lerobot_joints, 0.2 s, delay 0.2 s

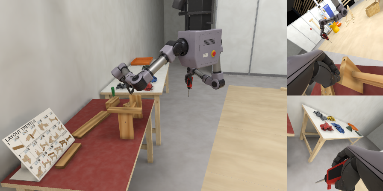R joints -15 1 127 -8 -76 15, 380 -300 180, 0 0 -100, 97 -26 0, 31, tips -7 20 121, 22 61 123, 5 70 125, -14 78 122, -32 66 110. L joints 4 54 107 95 -91 -76, 394 385 246, 5 -6 -100, 6 100 -5, 0, tips 15 -38 124, 21 -51 125, 5 -51 125, -12 -43 56, -28 -40 51. Torso joints 578. Base. Camera -1009 1213 801, 78 -53 -34, -58 -81 -6
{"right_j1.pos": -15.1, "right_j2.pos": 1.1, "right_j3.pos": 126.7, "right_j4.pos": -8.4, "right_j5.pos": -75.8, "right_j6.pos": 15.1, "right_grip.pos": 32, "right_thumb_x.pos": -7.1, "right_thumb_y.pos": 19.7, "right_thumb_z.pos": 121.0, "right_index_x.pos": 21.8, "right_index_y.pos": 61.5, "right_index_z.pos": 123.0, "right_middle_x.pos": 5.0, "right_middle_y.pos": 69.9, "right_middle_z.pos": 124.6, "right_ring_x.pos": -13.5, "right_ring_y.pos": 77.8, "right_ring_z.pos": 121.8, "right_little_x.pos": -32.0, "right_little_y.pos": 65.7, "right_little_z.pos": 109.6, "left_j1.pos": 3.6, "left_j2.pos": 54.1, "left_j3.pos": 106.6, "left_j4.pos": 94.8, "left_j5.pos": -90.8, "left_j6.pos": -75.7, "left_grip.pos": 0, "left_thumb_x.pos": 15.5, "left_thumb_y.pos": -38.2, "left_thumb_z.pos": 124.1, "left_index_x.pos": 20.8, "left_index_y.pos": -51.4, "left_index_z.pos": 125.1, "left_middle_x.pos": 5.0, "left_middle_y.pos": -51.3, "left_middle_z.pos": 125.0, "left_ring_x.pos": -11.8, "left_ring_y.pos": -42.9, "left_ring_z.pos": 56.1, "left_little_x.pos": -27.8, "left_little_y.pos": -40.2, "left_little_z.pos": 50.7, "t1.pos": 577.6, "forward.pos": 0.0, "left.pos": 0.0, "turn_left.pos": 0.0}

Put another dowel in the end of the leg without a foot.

{"right_j1.pos": -15.0, "right_j2.pos": 1.0, "right_j3.pos": 126.8, "right_j4.pos": -8.6, "right_j5.pos": -76.0, "right_j6.pos": 15.0, "right_grip.pos": 17, "right_thumb_x.pos": 9.9, "right_thumb_y.pos": 66.6, "right_thumb_z.pos": 104.7, "right_index_x.pos": 19.8, "right_index_y.pos": 39.8, "right_index_z.pos": 112.3, "right_middle_x.pos": 5.0, "right_middle_y.pos": 54.1, "right_middle_z.pos": 117.8, "right_ring_x.pos": -11.6, "right_ring_y.pos": 70.2, "right_ring_z.pos": 121.0, "right_little_x.pos": -29.0, "right_little_y.pos": 65.8, "right_little_z.pos": 109.6, "left_j1.pos": 3.6, "left_j2.pos": 54.0, "left_j3.pos": 106.5, "left_j4.pos": 94.7, "left_j5.pos": -90.9, "left_j6.pos": -75.7, "left_grip.pos": 18, "left_thumb_x.pos": 14.6, "left_thumb_y.pos": -29.5, "left_thumb_z.pos": 123.7, "left_index_x.pos": 21.8, "left_index_y.pos": -62.4, "left_index_z.pos": 125.1, "left_middle_x.pos": 5.0, "left_middle_y.pos": -62.4, "left_middle_z.pos": 124.8, "left_ring_x.pos": -11.5, "left_ring_y.pos": -40.1, "left_ring_z.pos": 65.5, "left_little_x.pos": -27.3, "left_little_y.pos": -37.4, "left_little_z.pos": 59.4, "t1.pos": 577.6, "forward.pos": -0.1, "left.pos": 0.1, "turn_left.pos": 0.0}
